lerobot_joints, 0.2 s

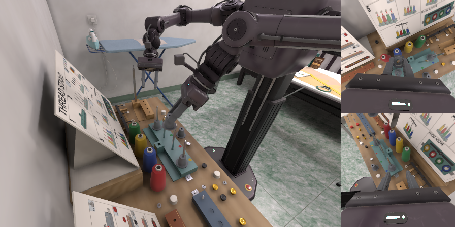R joints 64 71 -71 110 -50 9 64, 513 -189 197, 31 59 -74, 89 -46 0, 43. L joints 101 42 -102 111 -61 -19 125, 558 96 238, 52 -17 -84, -49 -87 -12, 25. Torso joints 773. Base. Camera 766 429 539, -42 -69 -60, -88 48 7
{"right_j1.pos": 64.2, "right_j2.pos": 71.3, "right_j3.pos": -71.2, "right_j4.pos": 109.6, "right_j5.pos": -49.6, "right_j6.pos": 9.4, "right_j7.pos": 63.7, "right_grip.pos": 39, "left_j1.pos": 101.3, "left_j2.pos": 41.9, "left_j3.pos": -101.7, "left_j4.pos": 110.9, "left_j5.pos": -61.3, "left_j6.pos": -18.8, "left_j7.pos": 124.6, "left_grip.pos": 23, "t1.pos": 773.0, "forward.pos": 0.0, "left.pos": 0.0, "turn_left.pos": 0.0}

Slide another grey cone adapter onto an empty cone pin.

{"right_j1.pos": 64.2, "right_j2.pos": 71.3, "right_j3.pos": -71.2, "right_j4.pos": 109.6, "right_j5.pos": -49.6, "right_j6.pos": 9.4, "right_j7.pos": 63.7, "right_grip.pos": 39, "left_j1.pos": 100.3, "left_j2.pos": 37.7, "left_j3.pos": -99.7, "left_j4.pos": 112.7, "left_j5.pos": -66.1, "left_j6.pos": -21.0, "left_j7.pos": 139.5, "left_grip.pos": 14, "t1.pos": 773.0, "forward.pos": -0.1, "left.pos": -0.2, "turn_left.pos": 0.0}
